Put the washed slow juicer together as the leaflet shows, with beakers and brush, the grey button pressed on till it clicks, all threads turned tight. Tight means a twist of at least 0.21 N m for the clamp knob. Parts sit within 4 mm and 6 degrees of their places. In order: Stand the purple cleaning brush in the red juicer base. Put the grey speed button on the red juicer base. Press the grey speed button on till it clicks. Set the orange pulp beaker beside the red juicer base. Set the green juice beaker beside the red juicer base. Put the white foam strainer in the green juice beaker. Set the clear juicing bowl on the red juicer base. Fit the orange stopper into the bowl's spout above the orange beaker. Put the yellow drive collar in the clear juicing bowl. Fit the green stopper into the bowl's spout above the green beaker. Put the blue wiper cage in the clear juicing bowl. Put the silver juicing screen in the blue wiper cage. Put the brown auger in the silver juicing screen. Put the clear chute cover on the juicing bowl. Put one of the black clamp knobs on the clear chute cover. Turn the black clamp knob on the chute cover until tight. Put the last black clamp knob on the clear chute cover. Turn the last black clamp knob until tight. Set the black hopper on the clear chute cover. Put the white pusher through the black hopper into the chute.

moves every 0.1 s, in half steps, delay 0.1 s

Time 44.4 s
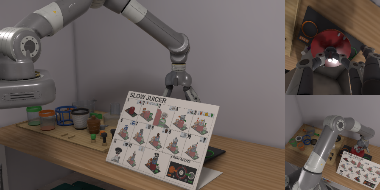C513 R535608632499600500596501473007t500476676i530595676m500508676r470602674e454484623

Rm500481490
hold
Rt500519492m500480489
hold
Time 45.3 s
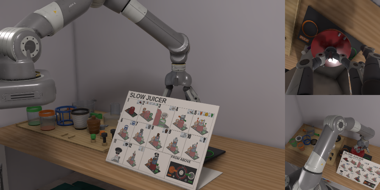C513 R535608632499600500597501474007t500477677i530595676m500508675r470602674e454485623

R525498497
R527498498t500523491m500482490
R529500496
R531500497m500485492
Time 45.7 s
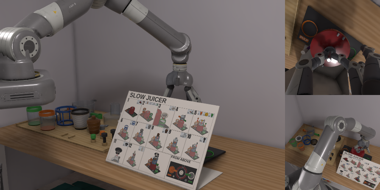C513 R536608632498600500597502475007t500473677i530595676m500504674r470602674e456486622

R535500497501498496500t500527490m500485491
R537500498t500529489m500484491
R506504501500500500500
R502502502498502498500t500531488
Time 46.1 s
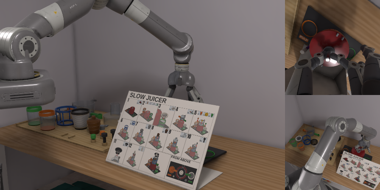C513 R537608631497600500597503476007t500473677i530595676m500504674r470602674e457486621

Rt500529489m500483490
hold
R508502502500500498500t500527489m500481489
hold
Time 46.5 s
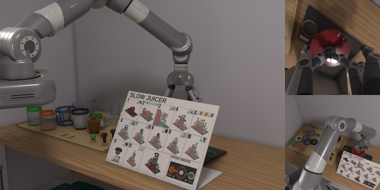C513 R537608631498600500597502476007t500474677i530595676m500505674r470602674e456485622

hold
R505500505t500534485m500471482
R501500504500500498500t500535484m500469480
R497500505t500535484m500468479
R494500507501500496500
